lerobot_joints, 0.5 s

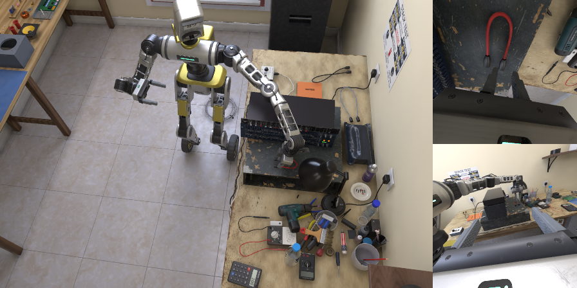R joints 19 21 6 129 -73 84 -35, 336 -90 1139, 3 100 -7, 100 -3 6, 110. L joints 89 54 -106 25 119 -88 -116, 482 559 932, 3 -26 -97, 100 10 0, 29. Torso joints 425. Base. Camera 1389 565 2587, -49 -18 -85, -24 97 -6
{"right_j1.pos": 18.9, "right_j2.pos": 21.3, "right_j3.pos": 6.3, "right_j4.pos": 128.7, "right_j5.pos": -73.2, "right_j6.pos": 83.9, "right_j7.pos": -35.5, "right_grip.pos": 100, "left_j1.pos": 88.7, "left_j2.pos": 54.4, "left_j3.pos": -106.5, "left_j4.pos": 25.4, "left_j5.pos": 119.3, "left_j6.pos": -88.2, "left_j7.pos": -115.6, "left_grip.pos": 27, "t1.pos": 425.2, "forward.pos": 0.0, "left.pos": 0.0, "turn_left.pos": 0.0}

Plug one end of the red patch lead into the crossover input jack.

{"right_j1.pos": 18.9, "right_j2.pos": 21.3, "right_j3.pos": 6.3, "right_j4.pos": 128.7, "right_j5.pos": -73.2, "right_j6.pos": 83.9, "right_j7.pos": -35.5, "right_grip.pos": 100, "left_j1.pos": 84.0, "left_j2.pos": 56.0, "left_j3.pos": -104.8, "left_j4.pos": 29.7, "left_j5.pos": 119.6, "left_j6.pos": -83.4, "left_j7.pos": -115.1, "left_grip.pos": 27, "t1.pos": 425.2, "forward.pos": 0.0, "left.pos": 0.0, "turn_left.pos": 0.0}
